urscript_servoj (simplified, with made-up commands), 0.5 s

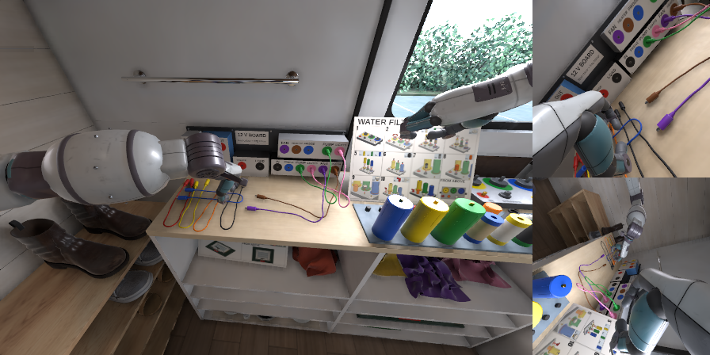R joints 151 84 -95 116 112 -56 -67, 679 -377 284, 64 -6 -77, 9 100 -1, 13, tips 24 35 133, 26 82 135, 8 54 93. L joints 123 48 -92 119 48 -77 57, 741 135 40, 7 21 -98, -97 25 -1, 14, tips 24 -34 133, 26 -83 135, 8 -54 93. Torso joints 289. Base. Head 0 35. Camera 263 0 455, 81 0 -58, 0 -100 0
right: servoj([2.6431, 1.4652, -1.6553, 2.0251, 1.9506, -0.9854, -1.1693])
right: rq_move(227)
right: set_thumb([0.024, 0.035, 0.133])
right: set_index([0.026, 0.082, 0.135])
right: set_middle([0.008, 0.054, 0.093])
left: servoj([2.1504, 0.8399, -1.6006, 2.0798, 0.8460, -1.3467, 1.0022])
left: rq_move(225)
left: set_thumb([0.024, -0.034, 0.133])
left: set_index([0.026, -0.083, 0.135])
left: set_middle([0.008, -0.054, 0.093])
set_torso([0.289])
set_base([0.000, 0.000, 0.0000])
set_head([-0.0017, 0.6195])

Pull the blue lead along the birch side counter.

right: servoj([2.6445, 1.4650, -1.6539, 2.0241, 1.9523, -0.9867, -1.1697])
right: rq_move(226)
right: set_thumb([0.024, 0.034, 0.133])
left: servoj([2.1510, 0.8181, -1.6167, 2.0744, 0.8325, -1.3658, 1.0740])
left: set_middle([0.008, -0.055, 0.093])
set_torso([0.288])
set_base([0.000, 0.000, -0.0002])
